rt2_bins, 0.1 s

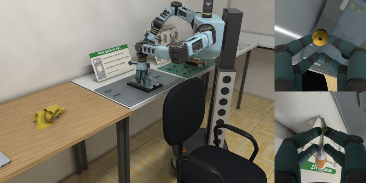R 466 -138 152, 44 16 -88, -40 92 -4, 0, tips 18 -4 129, 19 9 129, -19 13 129, -19 -11 130. L 447 236 52, 0 0 -100, -20 -98 0, 22, tips 19 19 130, 19 -19 130, -19 -7 130, -19 4 129. Base. Camera 301 1733 685, 11 -90 -43, -99 -12 0

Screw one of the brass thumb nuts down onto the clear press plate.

0 128 128 128 128 128 128 255 128 128 128 128 128 128 128 128 128 128 128 128 128 129 128 128 128 114 241 128 126 127 128 131 126 128 130 126 128 126 126 128 128 128
